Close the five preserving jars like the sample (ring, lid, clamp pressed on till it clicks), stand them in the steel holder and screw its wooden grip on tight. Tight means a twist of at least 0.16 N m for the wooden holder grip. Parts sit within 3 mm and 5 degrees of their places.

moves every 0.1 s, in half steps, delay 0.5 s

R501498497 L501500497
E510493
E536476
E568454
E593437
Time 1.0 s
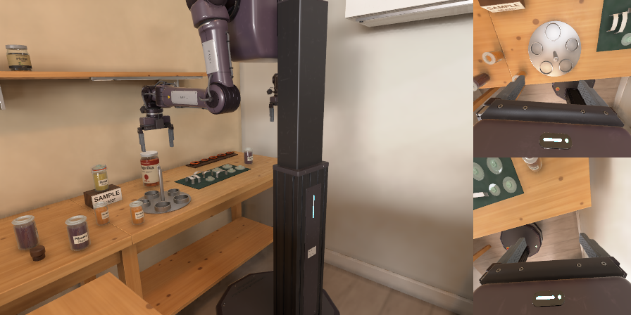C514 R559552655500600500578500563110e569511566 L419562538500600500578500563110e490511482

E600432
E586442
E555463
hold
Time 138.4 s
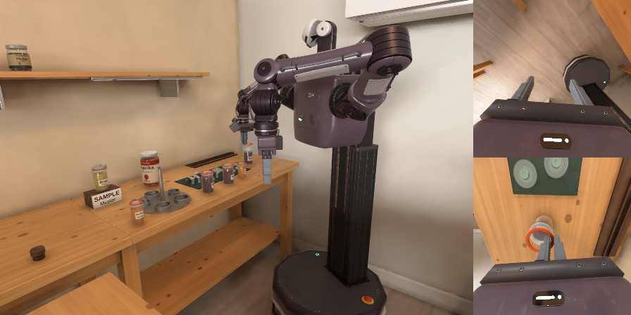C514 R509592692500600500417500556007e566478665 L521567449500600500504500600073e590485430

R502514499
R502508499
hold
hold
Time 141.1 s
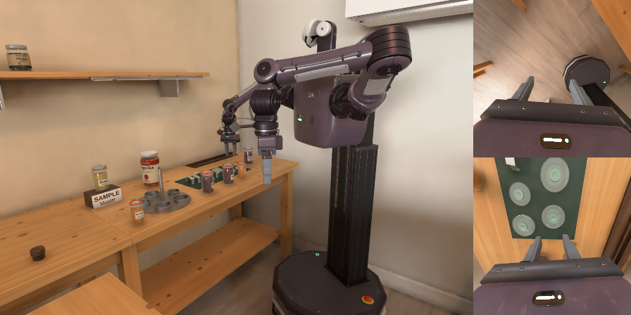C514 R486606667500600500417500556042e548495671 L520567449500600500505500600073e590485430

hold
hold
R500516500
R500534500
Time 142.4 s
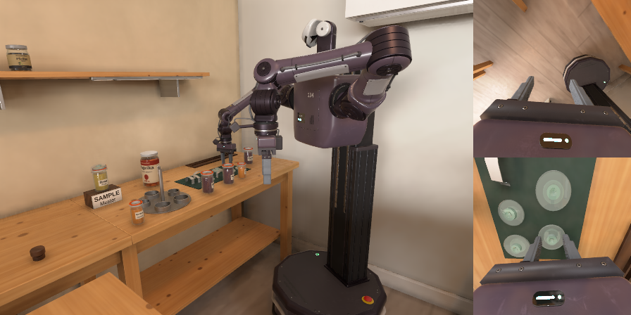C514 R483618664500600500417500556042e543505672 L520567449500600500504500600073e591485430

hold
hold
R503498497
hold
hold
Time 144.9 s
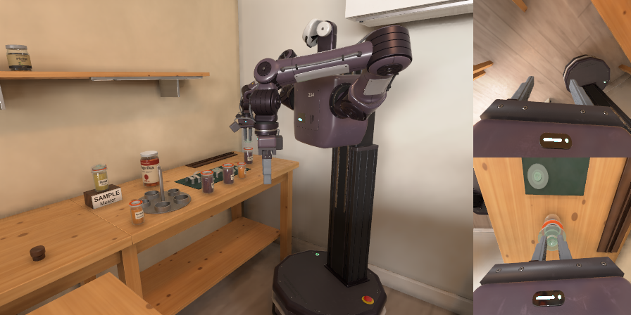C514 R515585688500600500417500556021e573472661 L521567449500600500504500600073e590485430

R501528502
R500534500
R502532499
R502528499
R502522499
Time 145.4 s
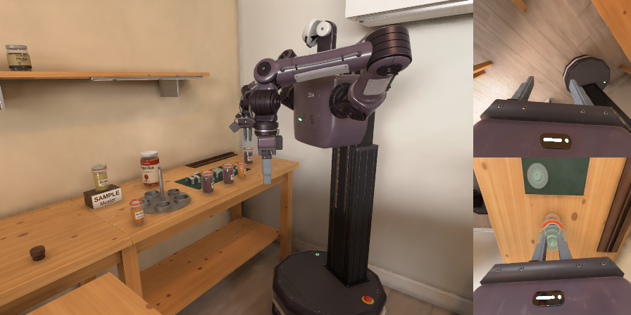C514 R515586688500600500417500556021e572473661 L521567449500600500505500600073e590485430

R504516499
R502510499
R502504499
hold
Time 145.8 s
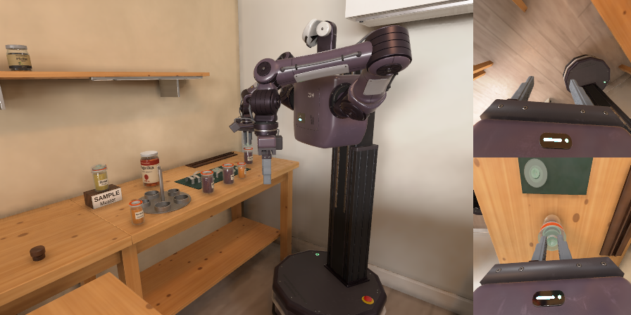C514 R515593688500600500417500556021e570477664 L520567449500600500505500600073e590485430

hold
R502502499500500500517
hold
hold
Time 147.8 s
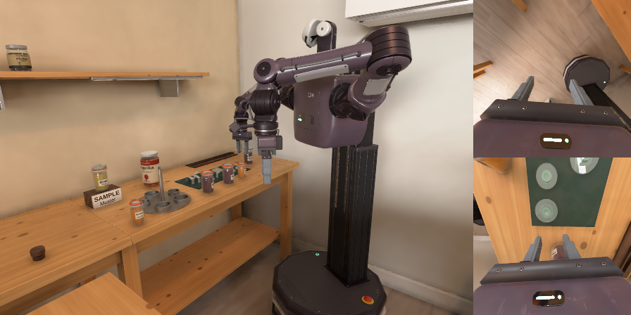C514 R505603664500600500417500557042e561484668 L520567449500600500505500600073e590485430

hold
hold
hold
R502516499
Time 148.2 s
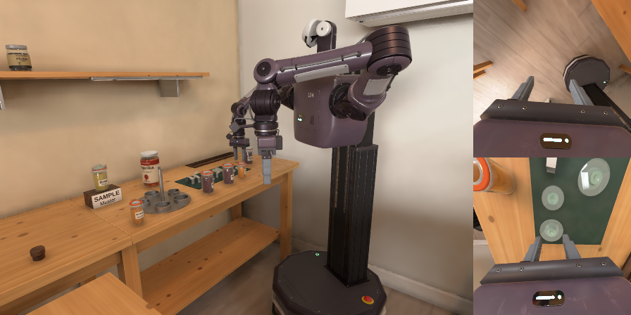C514 R501609656500600500417500557042e556490670 L520567449500600500505500600073e590485430

R503534500
R503538500
R503530500
R502520499
R502512499
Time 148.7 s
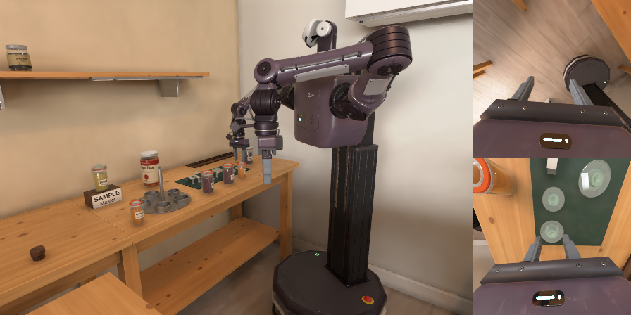C514 R502609656500600500417500557042e555491671 L521567449500600500504500600073e590485430

hold
R504500499
R503498500500500500470
hold
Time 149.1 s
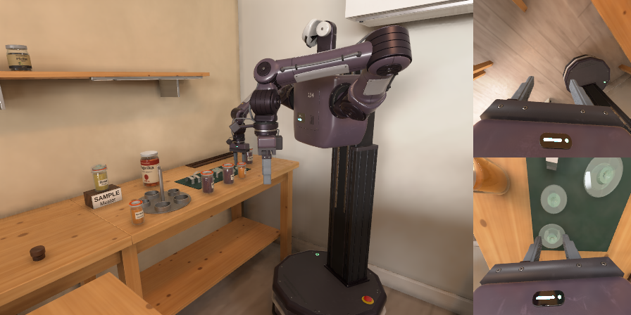C514 R502617656500600500417500556042e552495672 L520567449500600500504500600073e590485430

R502498499
hold
hold
hold
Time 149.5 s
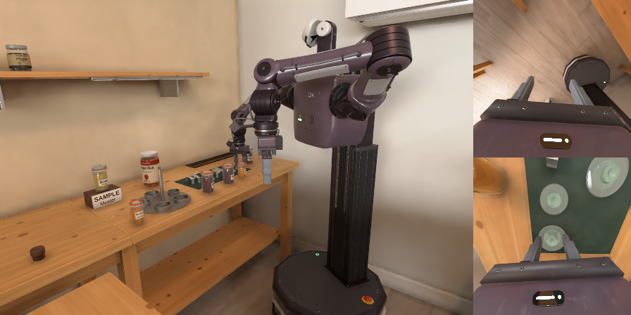C514 R502618656500600500417500556042e552495672 L521567449500600500504500600073e590485430

hold
hold
R502476499
R500452494
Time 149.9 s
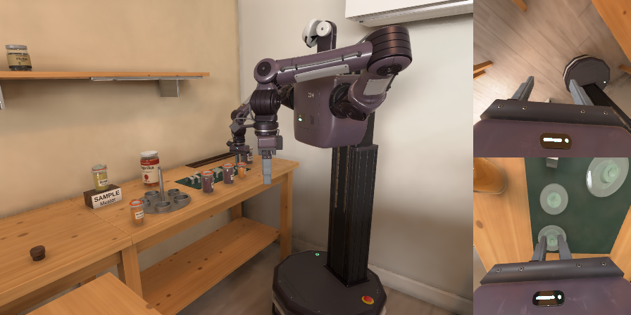C514 R502618656500600500417500556021e552495672 L520567449500600500504500600073e590485430

R495436470
R487432440
R481432421
R477436411
R475444405
R478454408
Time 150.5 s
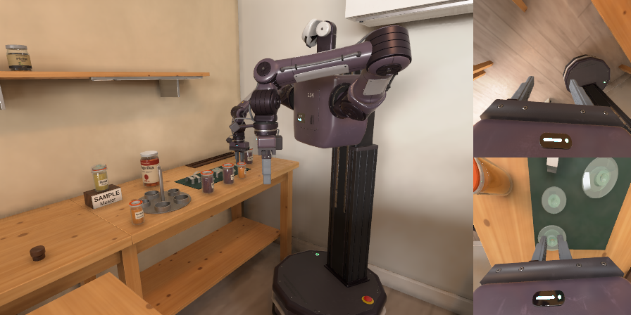C514 R501610653500600500417500556021e555491671 L521567449500600500505500600073e590485430

R484470434e456542501
R491484460e467528499
R496492474
R494492476
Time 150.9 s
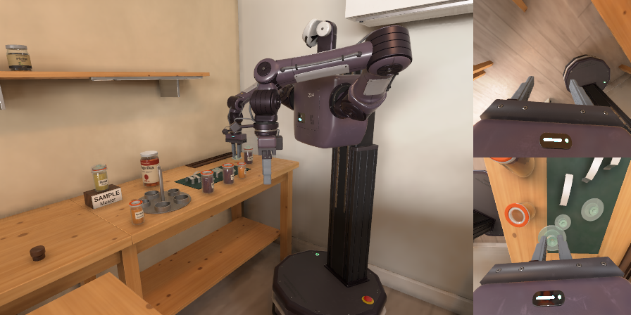C514 R496596634500600500417500556021e551496672 L521567449500600500504500600073e590485430

R494492476
R494492476e476530497
R496492477e476516494
R497492476e475508493
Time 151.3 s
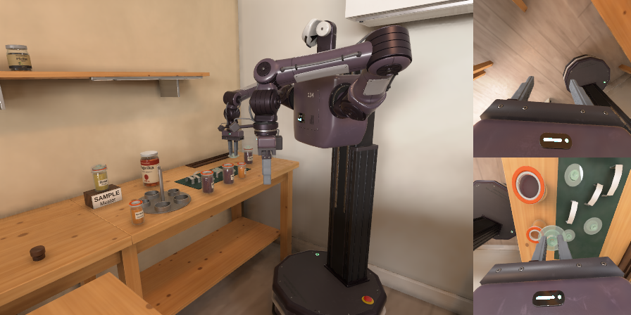C514 R493592623500600500418500557021e544503672 L520567449500600500505500600073e590484430

R494490476e475492490
R496492471e473476484
R494488466498500501500
R492488464
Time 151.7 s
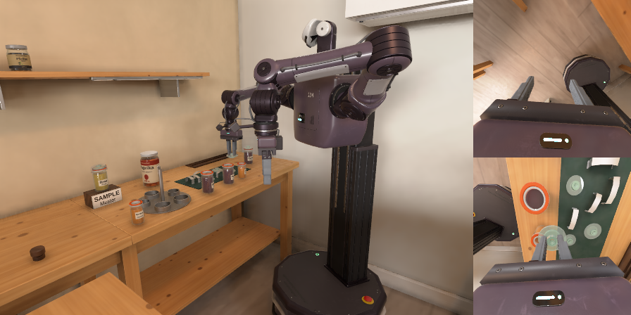C514 R492590618500600500417500557021e539508671 L520567449500600500504500600073e591485430

R492488464
R492488464
R490486458e467444457
R490484453
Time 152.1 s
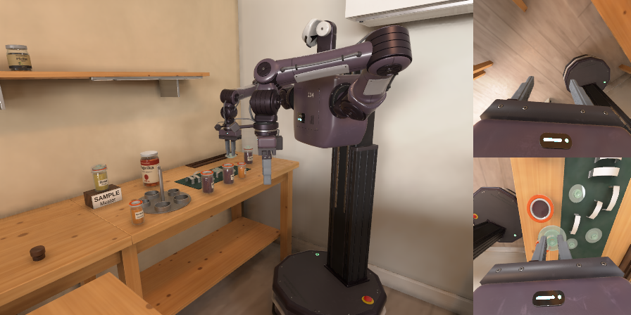C514 R490589611500600500418500557021e534503668 L520567449500600500505500600073e591484430

R494488466
hold
hold
hold
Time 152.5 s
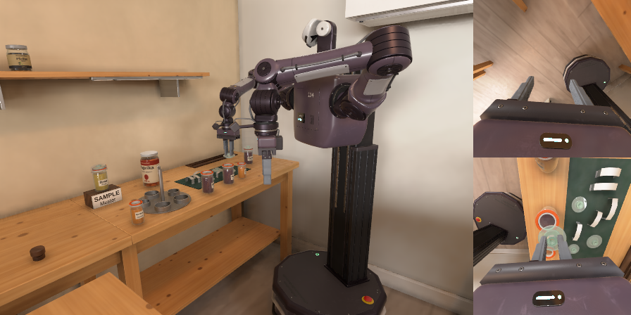C514 R488586603500600500418500557021e527491660 L521567449500600500505500600073e591484430

hold
hold
R501514502
R501528504502500499500
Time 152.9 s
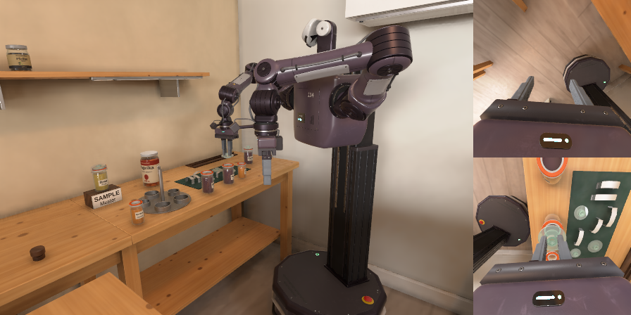C514 R487585598500600500418500557021e525488656 L521567449500600500505500600073e591484430

R501534504
R501534502
R503530500
R503524500
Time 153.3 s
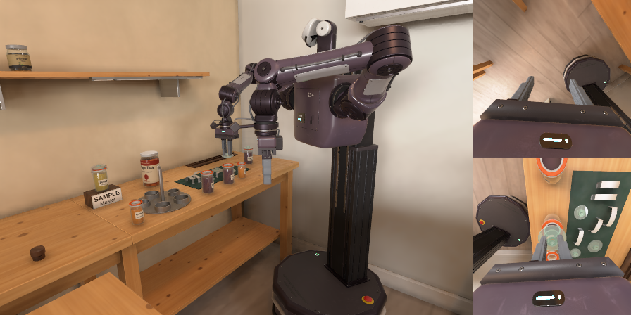C514 R487586599500600500418500557021e524488656 L521567449500600500504500600073e591484430

R503516500
R501510502
R501504502
hold
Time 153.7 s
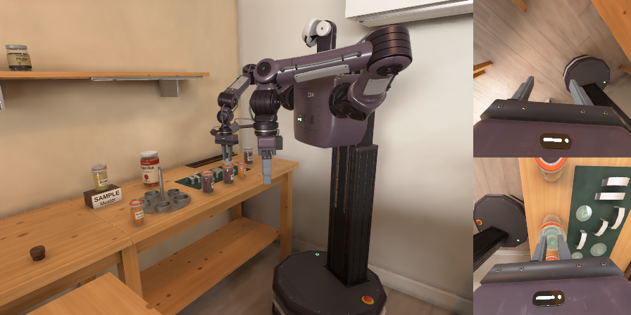C514 R486594599501600500418500557021e521489654 L520567449500600500505500600073e591484430

hold
R501504502501500502517
hold
hold
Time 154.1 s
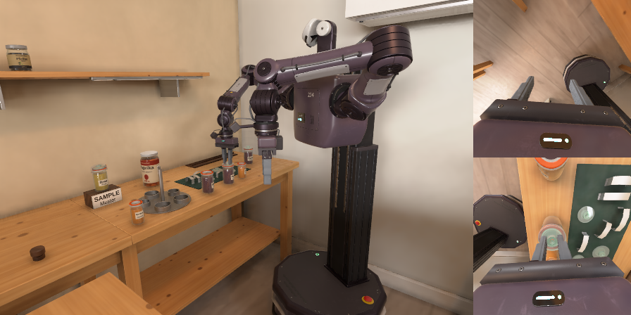C514 R487596599501600500418500557021e520490654 L521567449500600500504500600073e591484430

hold
hold
hold
hold
hold
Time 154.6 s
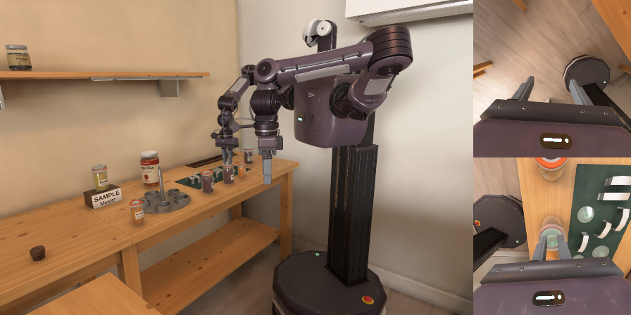C514 R487596599500600500418500557021e520490654 L521567449500600500504500600073e590484430

R504488502 L496502514500502500469
R504464502 L488508537
R503444492500496500500 L479514564500504500500
R503438473500490500500 L472518586500508500500
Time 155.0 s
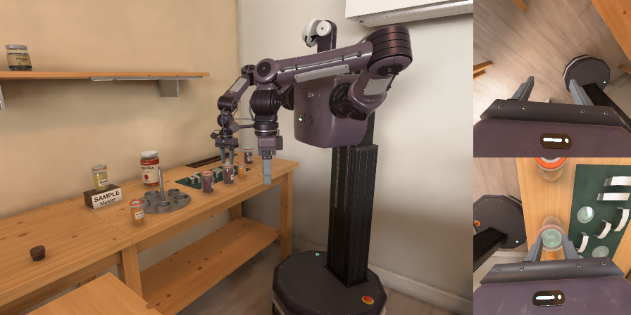C514 R486597599500600500418500557038e520490654 L521567449500600500505500600073e591484430

R506438458500484500500 L467524601500510500500e425488536
R507436451500482500500 L463528610501510502500e418490546
R509436452500482500500 L460526615501510502500e413498553
R507438454500484500500 L459526616501510502500e411504560
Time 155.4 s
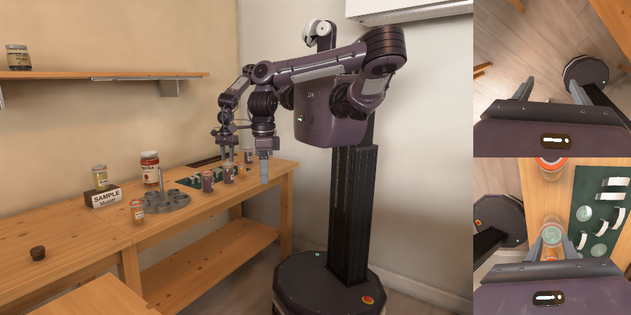C514 R487590598500600500417500556038e522488655 L518569456501600500506500600073e585484431

R508448461500486500500 L460526615501510502500e415508567
R505458469500488500500 L460526615501510502500e419512574
R504472480 L460526615501510502500e423516582
R502486490 L460528612501510502500e428520588
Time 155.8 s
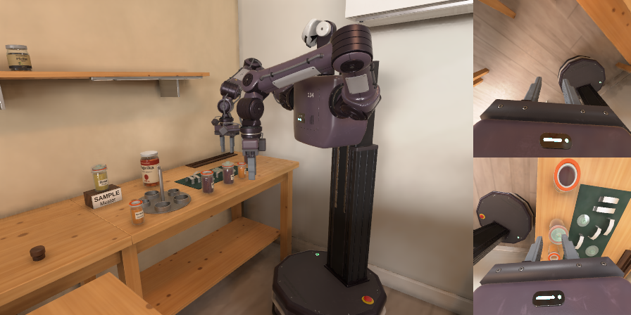C514 R488576588500600501411499545038e522480649 L509575480501600499514501599042e567482441

L462526611501510502500e438524590
L465524605501510502500e446526593
R504500499500498500500 L469520592501508502500
L474516571501506502500
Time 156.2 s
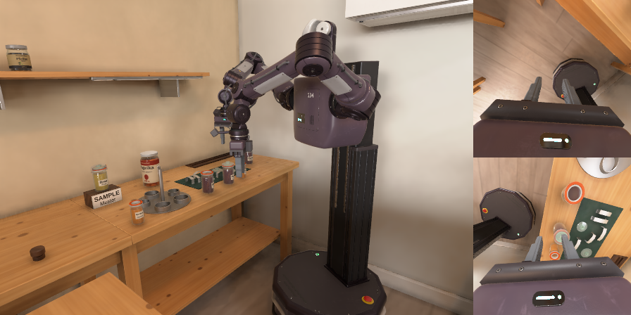C514 R489567582500600501407499537038e523474644 L499581505500600499521500598042e549484457

L485510543501504502500
L496504517
hold
hold
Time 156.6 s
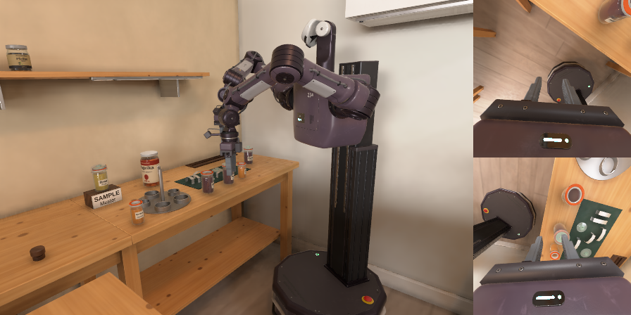C514 R488567581500600501407500537038e523474644 L491587529500600500528500596042e538489477

hold
hold
R501498502
L503498497
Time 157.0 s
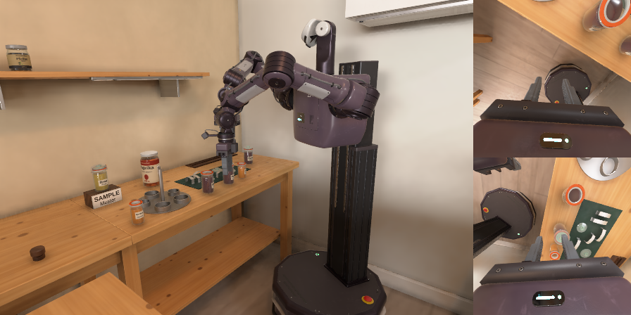C514 R489567581500600501407500536038e523473643 L489588535500600500530500595042e535491482

R503498500
hold
hold
B500500498
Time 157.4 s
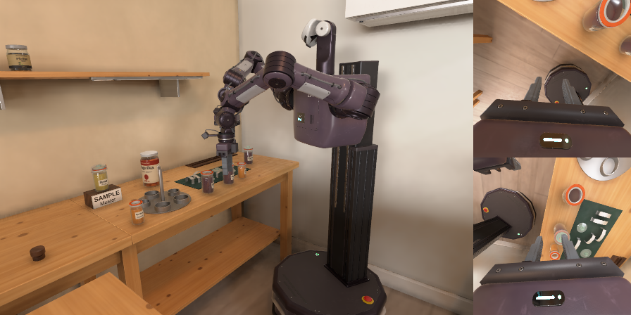C514 R488567581500600501407500536038e523474644 L488588535500600500530500595042e535491482

B502499490
B504497479
L500500500 B506495469
B508494459
B509493450
B511492442
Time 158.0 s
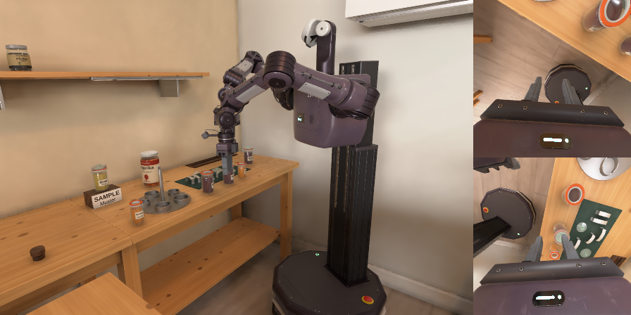C514 R489567582500600501407500537038e524474645 L488588535500600500530500595042e534491483

B512491435
B513490430
B513489425
B514489423
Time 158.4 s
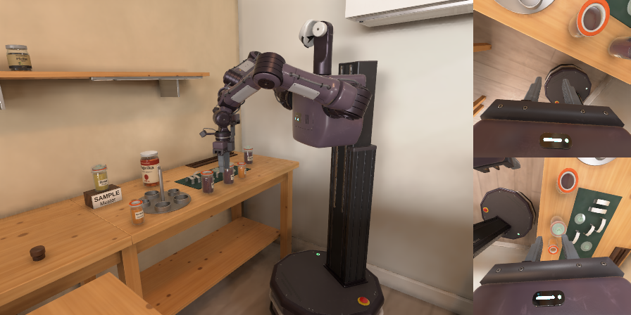C514 R489567595500600501411500547038e531474655 L483588548500600500540500592042e522491493

L504498497 B514489422
B514489422
B514489424
B513490427
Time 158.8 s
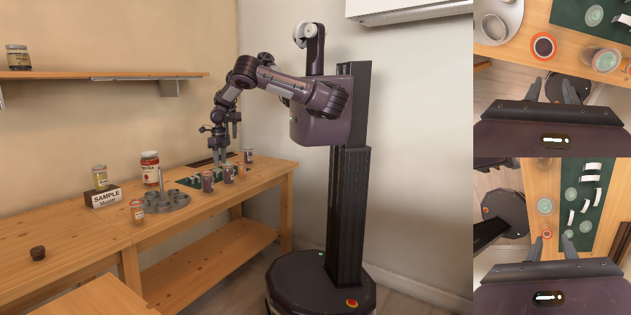C514 R493567619500600501423500563038e547474670 L478588574500600500558500581042e504491514

B512490432
B511491438
B510492445
B509494454
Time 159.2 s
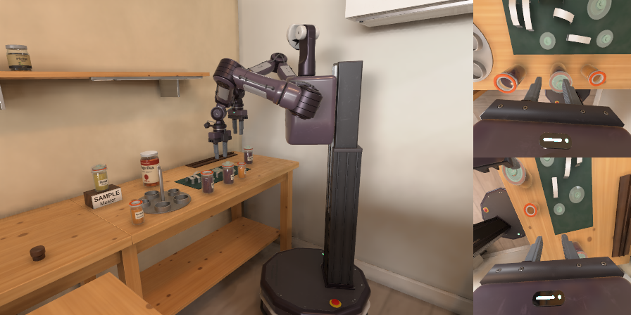C514 R504567646500600501440500580038e569474683 L479588606500600500576500565042e490491540

B507495463
B505497473
B503498484
hold
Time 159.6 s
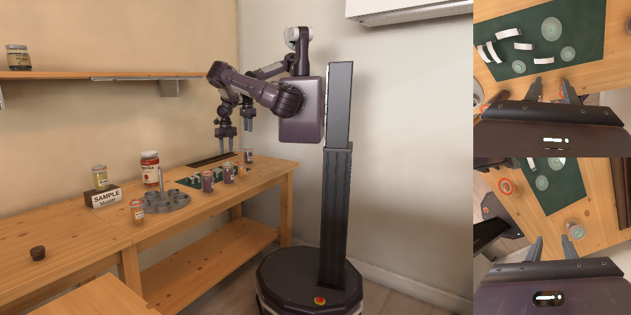C514 R519567667500600500457500590038e588474689 L486588632500600500587500549042e484491564

hold
B500500500
E508501
E528502
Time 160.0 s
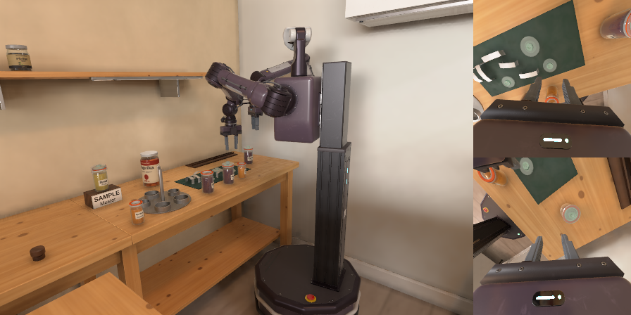C514 R527567676500600500467500594038e597474690 L491588645500600500592500539042e482491575

E557504
E588506
E616508
E638509
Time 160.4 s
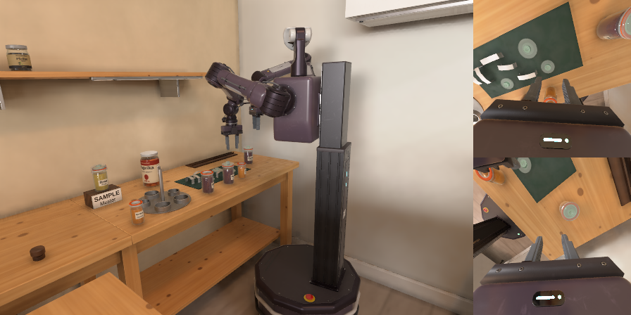C514 R528567676500600501467499595038e597474690 L491588645500600500592500539042e482491576

E652510
E658510
E654510
E641509
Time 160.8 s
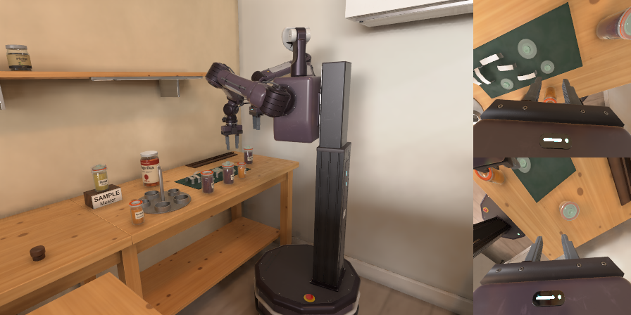C514 R528567676500600501468500595038e597474690 L492588645500600500592500539042e482491576

E620507
E591506
E557504
hold
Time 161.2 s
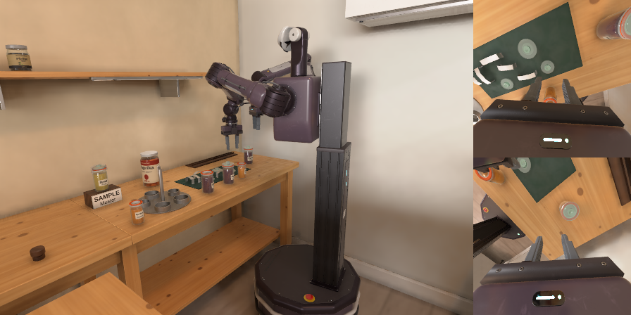C514 R528567676500600501467500595038e597474690 L492588645500600500592500539042e482491576

hold
hold
hold
hold
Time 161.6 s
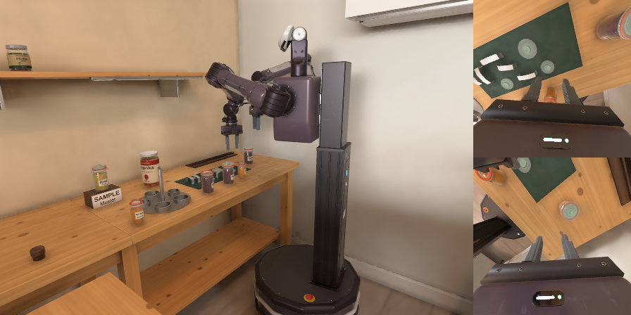C514 R528567676500600501467500595038e597474690 L492588645500600500592500539042e482491576

hold
L497520494
L495544490
L493566487
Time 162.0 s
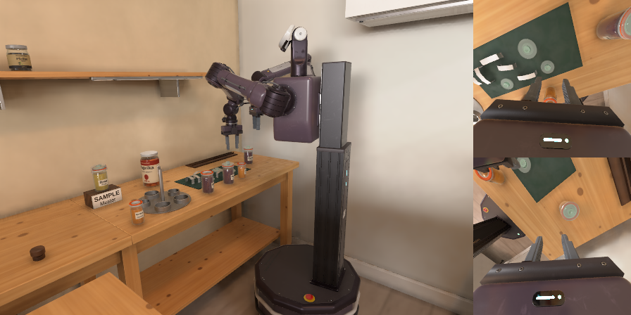C514 R528567676500600501467500595038e597474690 L492588645500600500592500539042e482491576

L491576485
L491570485
L495552488e499526508
L497526492e503512508
L502506496
